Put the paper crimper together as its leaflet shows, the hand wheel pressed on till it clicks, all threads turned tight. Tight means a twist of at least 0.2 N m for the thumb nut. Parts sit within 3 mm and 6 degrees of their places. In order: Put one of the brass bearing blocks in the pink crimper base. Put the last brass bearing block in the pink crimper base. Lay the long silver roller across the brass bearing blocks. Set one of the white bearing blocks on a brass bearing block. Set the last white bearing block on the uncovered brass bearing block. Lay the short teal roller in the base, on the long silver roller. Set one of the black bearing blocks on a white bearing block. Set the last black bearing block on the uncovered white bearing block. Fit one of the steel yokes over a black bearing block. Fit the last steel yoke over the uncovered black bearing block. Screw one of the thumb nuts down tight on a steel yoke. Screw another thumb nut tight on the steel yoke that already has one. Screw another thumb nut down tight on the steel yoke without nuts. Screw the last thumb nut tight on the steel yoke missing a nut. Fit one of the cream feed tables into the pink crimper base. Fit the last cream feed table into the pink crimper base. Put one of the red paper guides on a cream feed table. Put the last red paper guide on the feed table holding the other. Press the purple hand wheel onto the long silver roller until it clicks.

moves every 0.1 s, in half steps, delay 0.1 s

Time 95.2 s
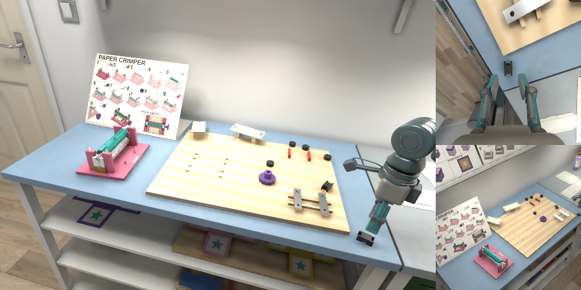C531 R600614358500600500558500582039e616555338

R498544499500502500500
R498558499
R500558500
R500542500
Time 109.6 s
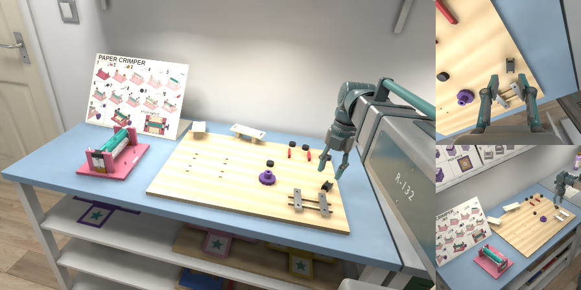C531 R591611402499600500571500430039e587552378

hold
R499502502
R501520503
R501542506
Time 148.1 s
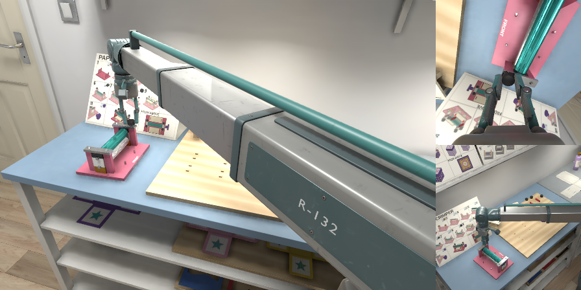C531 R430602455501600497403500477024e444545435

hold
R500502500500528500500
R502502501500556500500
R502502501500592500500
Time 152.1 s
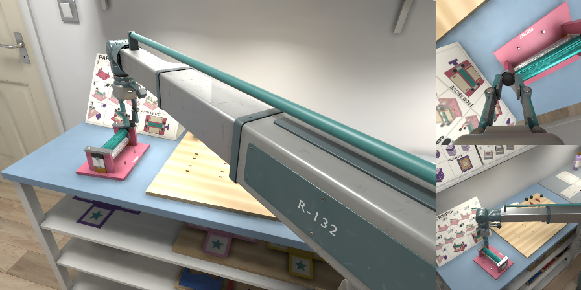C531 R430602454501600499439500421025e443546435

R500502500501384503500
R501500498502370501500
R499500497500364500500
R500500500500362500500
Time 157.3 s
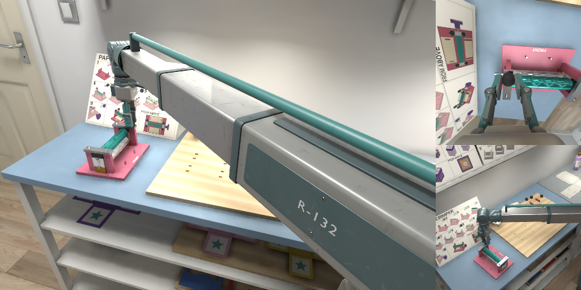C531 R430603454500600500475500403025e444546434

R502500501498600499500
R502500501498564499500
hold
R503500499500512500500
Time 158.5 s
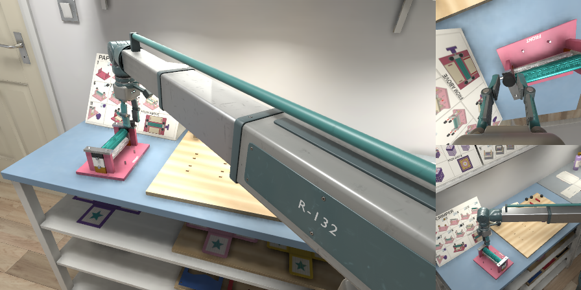C531 R430603454500600500471500404034e444546434

R500500500500364500500
R500500500500362500500
R500500500500362500500
R500500500500362500500
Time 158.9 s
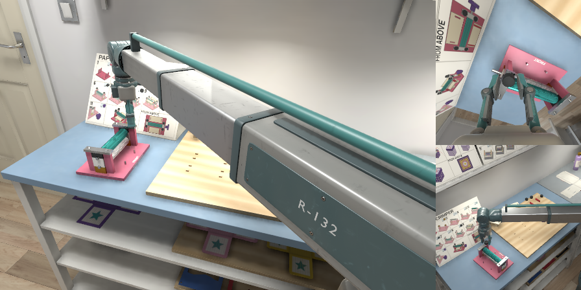C531 R430603454500600500547500412034e444546434

R500500500500362500500
R500500500500362500500
R500500500500362500500
R500500500500362500500
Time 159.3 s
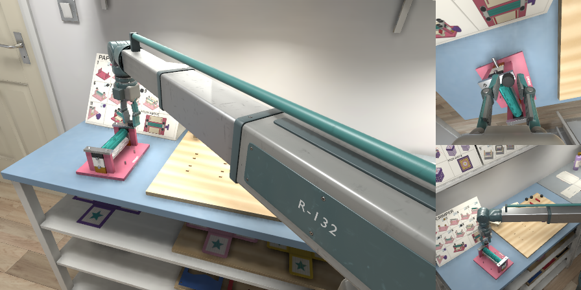C531 R430603454500600500596500471034e444546434

R500500500500362500500
R500500500500362500500
R500500500500362500500
R500500500500362500500
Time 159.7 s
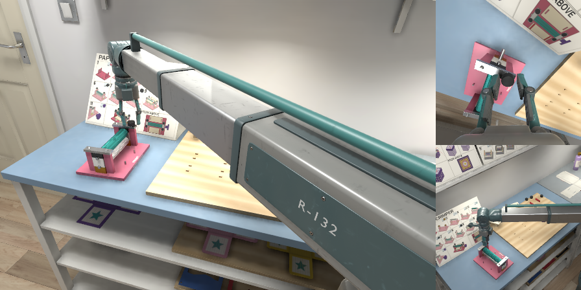C531 R430603454500600500588500548034e444546434

R500500500500362500500
R500500500500364500500
R500500500500364500500
R500500500500362500500
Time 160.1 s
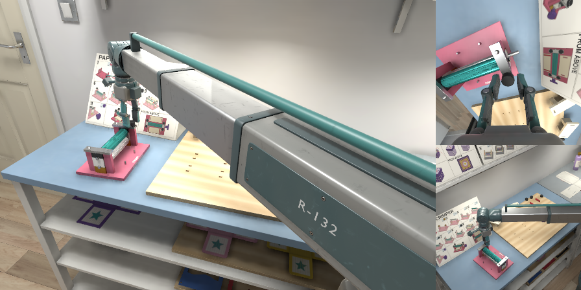C531 R430603454500600500528500596034e444546434

R500500500500362500500
R500500500500362500500
R500500500500362500500
R500500500500362500500
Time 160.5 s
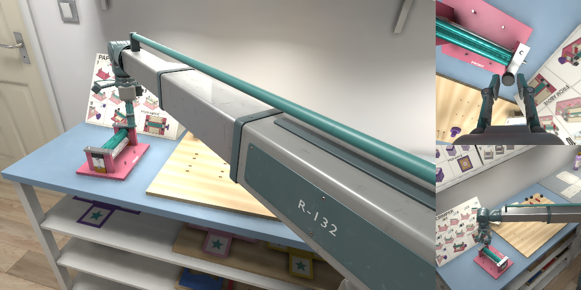C531 R430603454500600500451500587034e444546434

R500500500500364500500
R500500500500380500500
R500500500500406500480
R500500500500462500500
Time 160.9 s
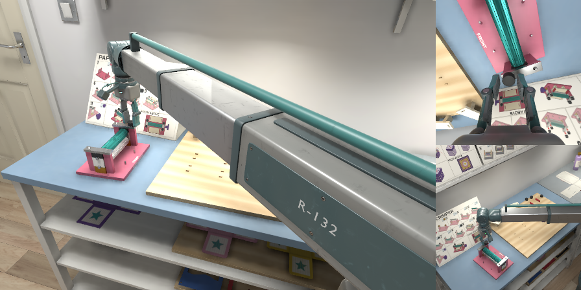C531 R430603454500600500406501535034e444546434

R500500500502522501500
R500502500502576501500
R500502500500612500500
R500502500500630500500
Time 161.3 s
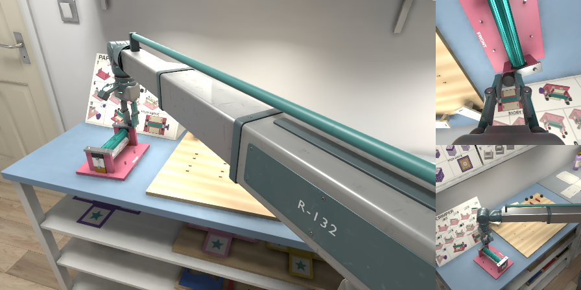C531 R430603454500600500419500559024e444546434

R500502500500636500500
R500502500500636500500
R500502500500638500500
R500502500500638500500
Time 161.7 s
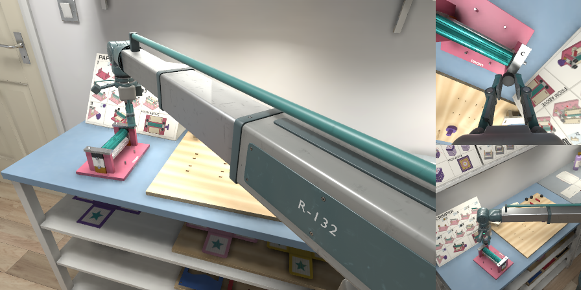C531 R430603454500600500484500599024e444546434

R500502500500638500500
R499502502500638500500
R501502503500638500500
R501502503500638500500
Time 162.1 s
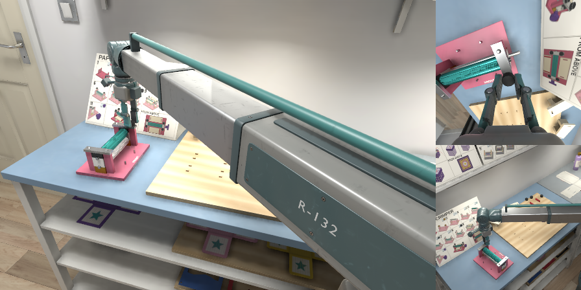C531 R430603454500600500551500586024e444546434

R501502503500638500500
R501502503500638500500
R501502503500638500500
R501502503500638500500
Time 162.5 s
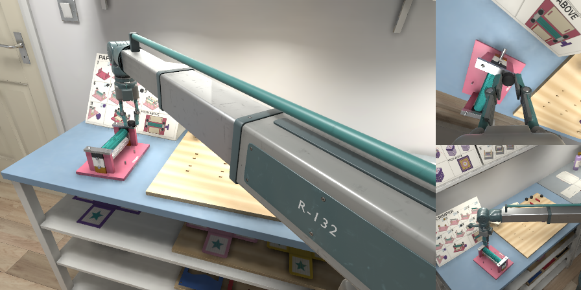C531 R430603454500600500599500515024e444546434

R501502503500638500500
R501502503500638500500
R501502503500638500500
R502502504500638500500
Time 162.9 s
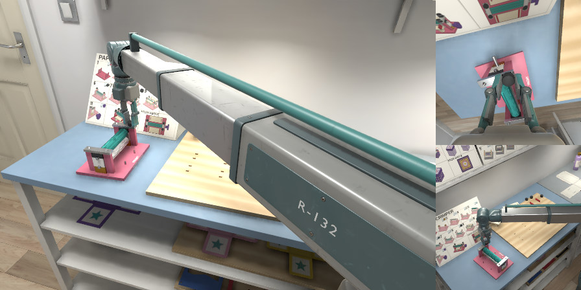C531 R430603454500600500586500448024e444546434

R503502502500638500500
R503502502501638498500
R503502502501638498500
R503502502501638498500
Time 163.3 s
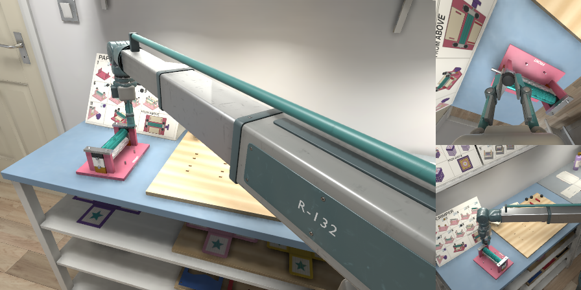C531 R429603454500600499514499401024e444546434

R503502502501636498500
R503502502501622498500
R503502502501600498500
R503502499501564498500
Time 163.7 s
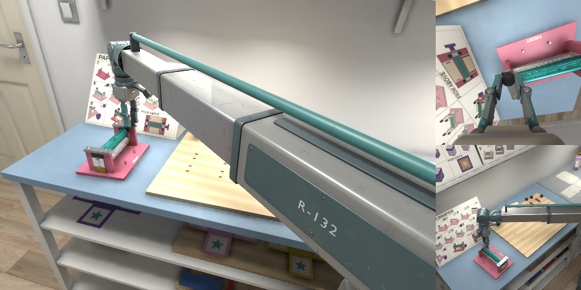C531 R430603454500600500446500416024e444546434

hold
R503502499500512500500
hold
hold
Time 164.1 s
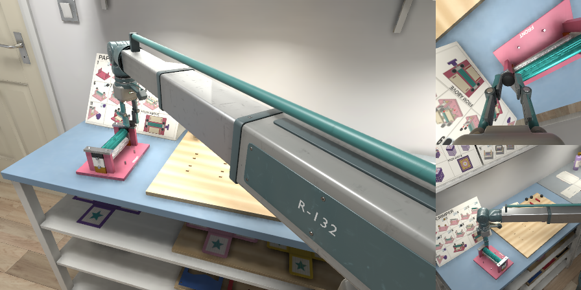C531 R430603454500600500434500425024e444546434

hold
R503502499501472498510
R503502499501444498500
R503502499501408498500
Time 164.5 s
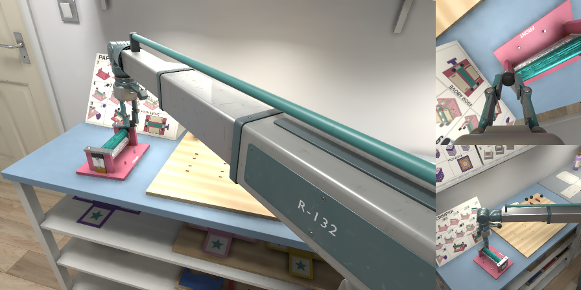C531 R430603454500600500444500417031e444546434

R500500500500384500500
R500500500500370500500
R500500500498364499500
R500500500498364499500
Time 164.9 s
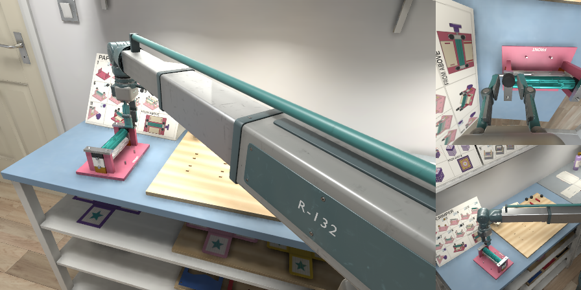C531 R430603454500600500509500400034e444546434

R500500500500362500500
R500500500500362500500
R500500500500362500500
R500500500500362500500
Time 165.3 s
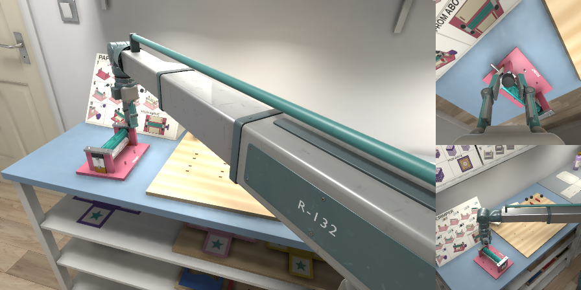C531 R430603454500600500571500429034e444546434

R500500500500362500500
R500500500500362500500
R500500500498362499500
R500500500498362499500
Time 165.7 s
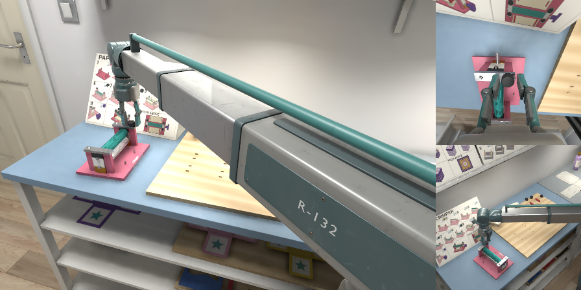C531 R430603454500600500599500510034e444546434

R500500500498362499500
R500500500500362500500
R500500500500362500500
R499500502500362500500
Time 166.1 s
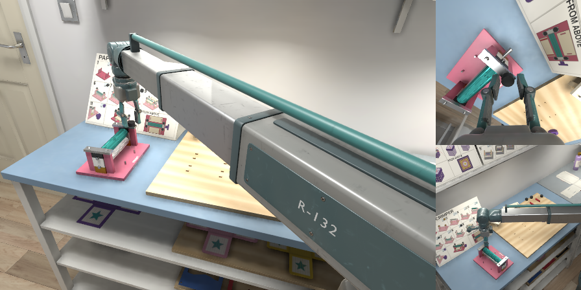C531 R430603454500600500563500578034e444546434

R500500500500362500500
R500500500500362500500
R500500500500362500500
R500500500500362500500
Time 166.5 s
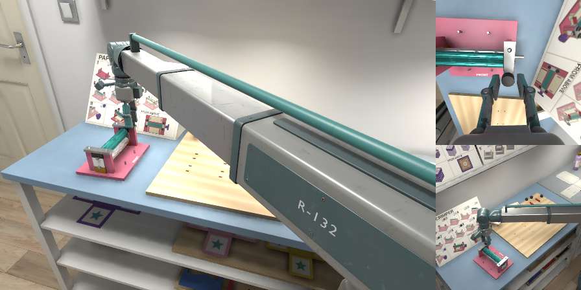C531 R430603454500600500488500599034e444546434

R500500500500362500500
R500500500500362500500
R500500500500366500500
R500500500498380499500
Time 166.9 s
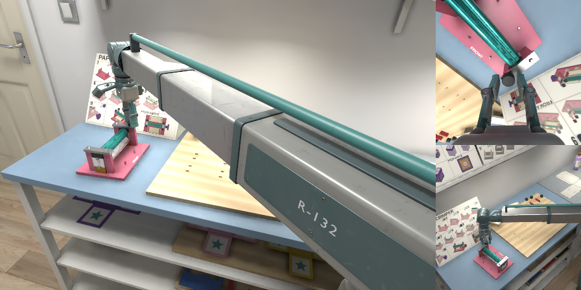C531 R430603454500600500421500562034e444546434

R500500500498406499480
R500500500500462500500
R500500500500522500500
R500500500500578500500
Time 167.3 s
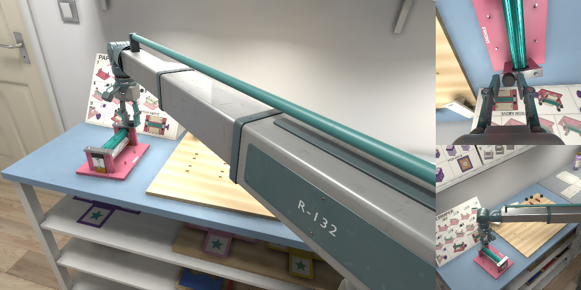C531 R430603454500600500406500534026e444546434

R500500500500610500500
R500500500500628500500
R500500500500636500500
R500500500500638500500
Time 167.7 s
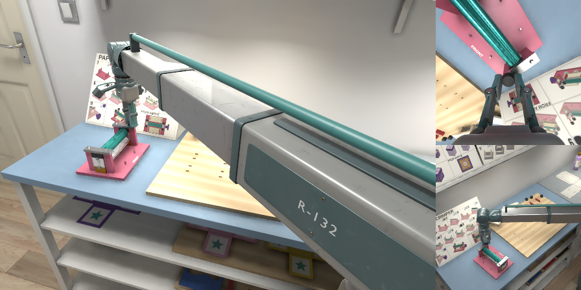C531 R430603454500600500447500585025e444546434

R500500500500638500500
R500500500500638500500
R502500501500638500500
R502500501500638500500
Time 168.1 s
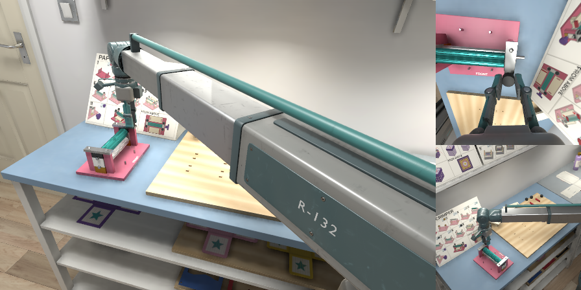C531 R430603454500600500524500597025e444546434

R501500503500638500500
R501500503500638500500
R501500503500638500500
R501500503500638500500
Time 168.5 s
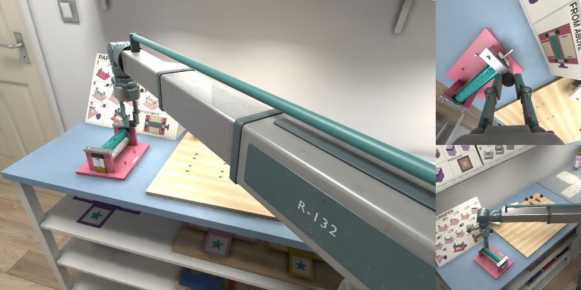C531 R430603454500600500586500552025e444546434

R501500503500638500500
R501500503501638498500
R501500503501638498500
R501500503501638498500
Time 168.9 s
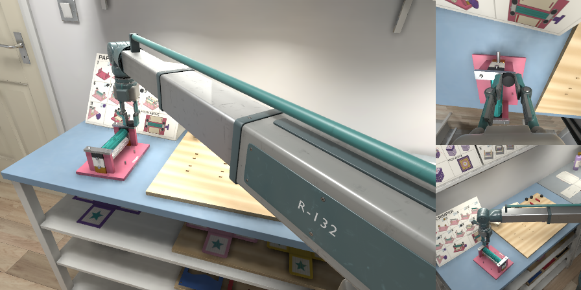C531 R430603454500600500597500476025e444546434

R501500503500638500500
R503500502500638500500
R503500502500638500500
R503500502500638500500
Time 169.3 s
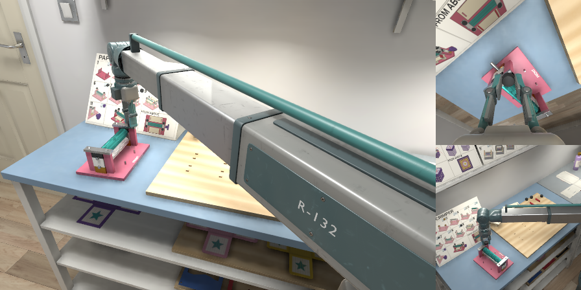C531 R430603454500600500551500414025e444546434

R503500502498638499500
R502500501498638499500
R502500501499636497500
R502500501499622497500
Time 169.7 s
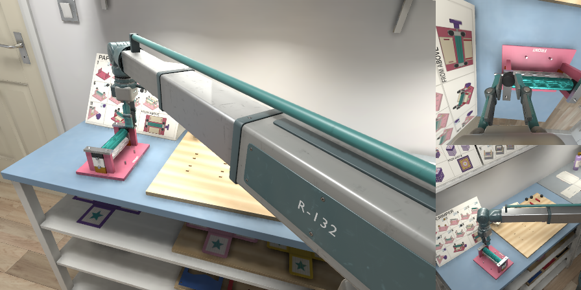C531 R430603454500600500475500403025e444546434

R502500501500600500500
R502500501500564500500
hold
R502500501500512500500
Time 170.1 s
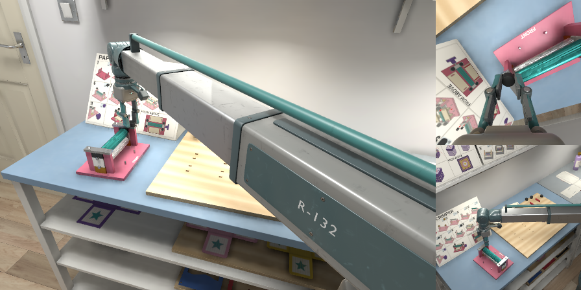C531 R430603454500600500437500423025e444546434

hold
hold
hold
R502500501500474500510
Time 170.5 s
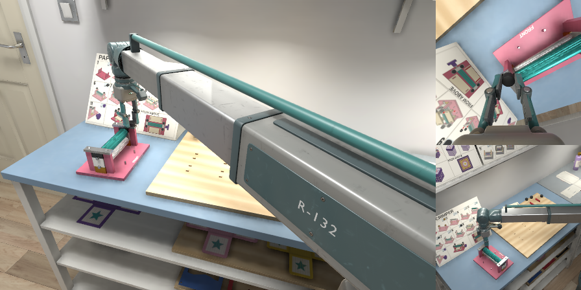C531 R430603454500600500434500425025e444546434

R502500501500444500509
R502500501500408500500
R502500501500384500500
R501500498500370500500
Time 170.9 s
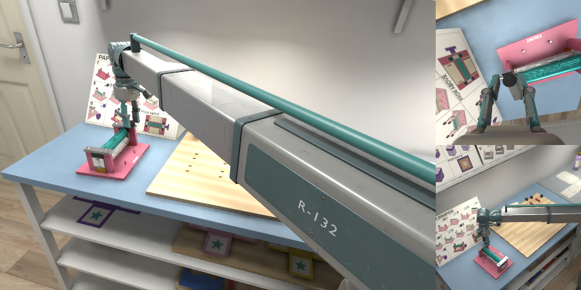C531 R430603455500600500471500404034e444546434

R501500498500364500500
R500500500500362500500
R500500500500362500500
R498500499500362500500
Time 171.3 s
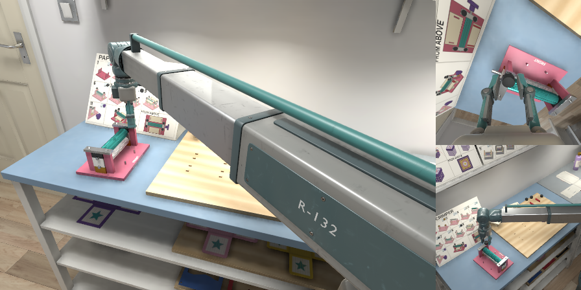C531 R430603454500600500547500412034e444546434

R500500500500362500500
R500500500500362500500
R500500500500362500500
R500500500500362500500
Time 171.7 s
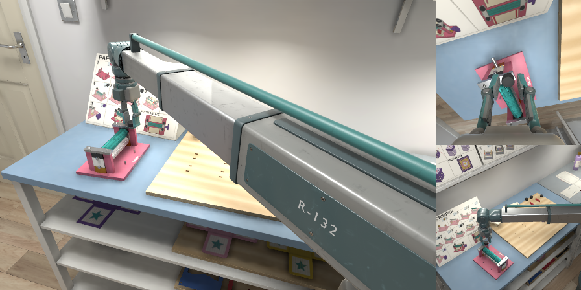C531 R430603454500600500593500462034e444546434

R500500500500362500500
R500500500500362500500
R500500500500362500500
R500500500500362500500
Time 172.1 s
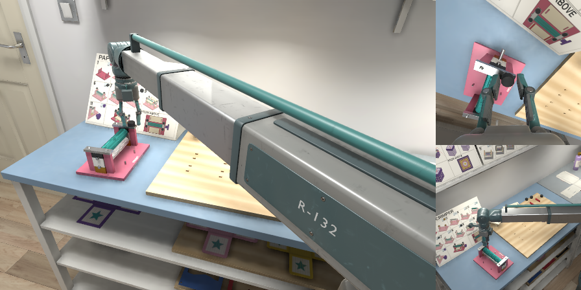C531 R430603454500600500588500548034e444546434

R500500500500362500500
R500500500500362500500
R500500500500362500500
R500500500500364500500
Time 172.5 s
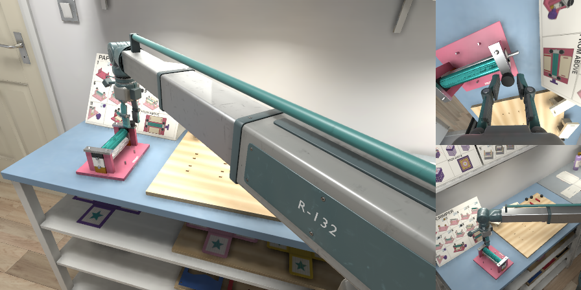C531 R430603454500600500537500593034e444546434

R500500500500364500500
R500500500500362500500
R500500500500362500500
R500500500500362500500
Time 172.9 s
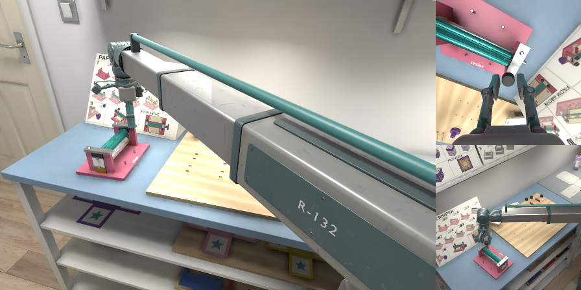C531 R430603454500600500460500592034e444546434

R500500500500366500500
R500500500500380500500
R500500500500404500480
R500500500500460500500
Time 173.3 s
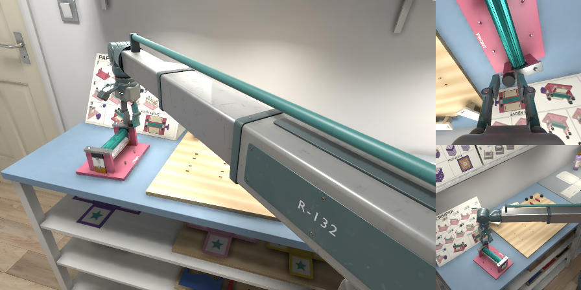C531 R430603454500600500406500535034e444546434

R500500500500520500500
R500500500500576500500
R500500500500608500500
R500502500500626500500
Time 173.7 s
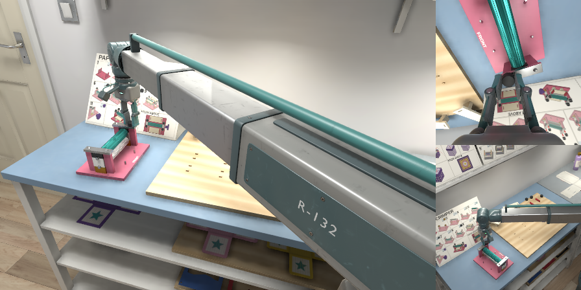C531 R430603454500600500419500558024e444546434

R500502500501632498500
R500502500501634498500
R500502500501634498500
R500502500500634500500
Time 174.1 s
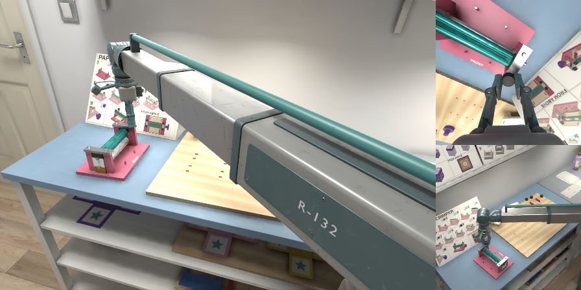C531 R430603454500600500481500598024e444546434

R500502500500634500500
R499502502500634500500
R501502503500634500500
R501502503500634500500
